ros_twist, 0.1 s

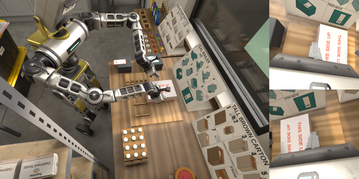R 661 61 118, 49 39 -78, 55 -83 -7, 0. L 566 223 119, 58 23 -78, 46 -89 7, 0. Base. Camera 636 -471 948, -18 52 -84, 93 38 4

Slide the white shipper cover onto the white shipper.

right_twist: {linear: {x: -0.009, y: -0.003, z: -0.075}, angular: {x: 0.00, y: 0.00, z: 0.00}}
right_gripper: {position: 0.000}
left_twist: {linear: {x: 0.002, y: 0.005, z: -0.082}, angular: {x: 0.00, y: 0.00, z: 0.00}}
left_gripper: {position: 0.000}
cmd_vel: {linear: {x: 0.000, y: 0.000}, angular: {z: 0.00}}
